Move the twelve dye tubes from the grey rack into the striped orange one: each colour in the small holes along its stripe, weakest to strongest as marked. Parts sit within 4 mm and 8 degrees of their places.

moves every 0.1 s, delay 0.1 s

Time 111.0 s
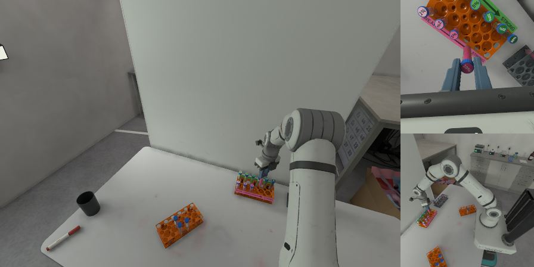C535 R579674398500600500591500541019e561557327

R500529501
R500535501
R499538499
R499536500
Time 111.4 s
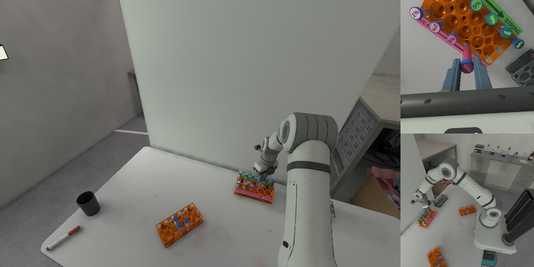C535 R579684398500600500591500541019e562563332

R500531500
R500526500
R500519499
R500512500
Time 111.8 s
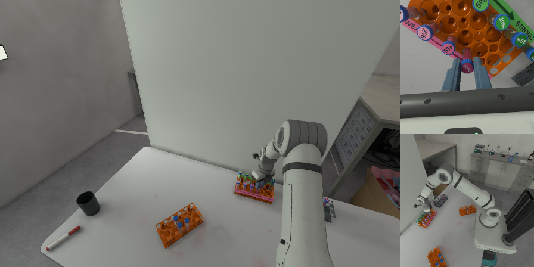C535 R579698398500600500591500541019e563571337

R500505500
hold
hold
hold
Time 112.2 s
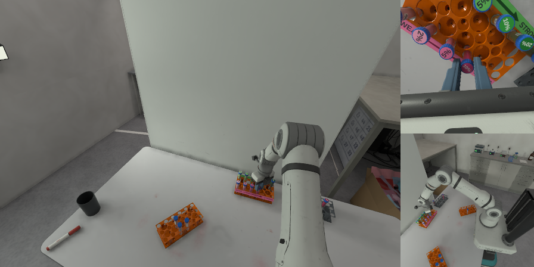C535 R579700398500600500591500541019e564573338

hold
hold
hold
hold
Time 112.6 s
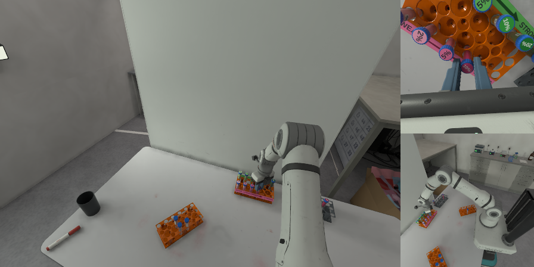C535 R579700398500600500591500541019e564573338

R500500500
hold
hold
hold
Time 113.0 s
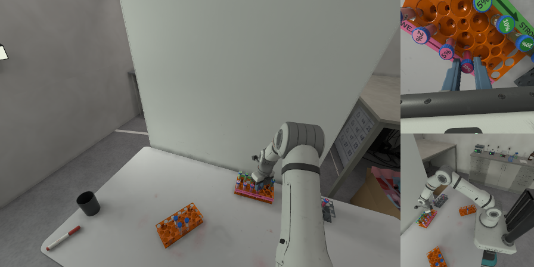C535 R579700398500600500591500541019e564573338

R500500500500500500517
hold
hold
hold
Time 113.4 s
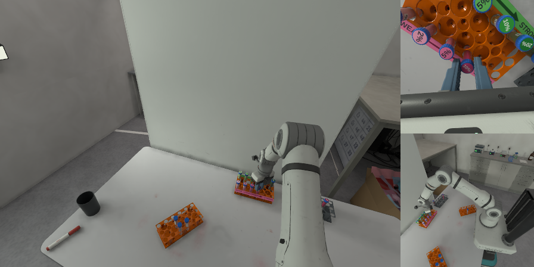C535 R579700398500600500591500541025e564573338

hold
hold
R500497500
R500492500
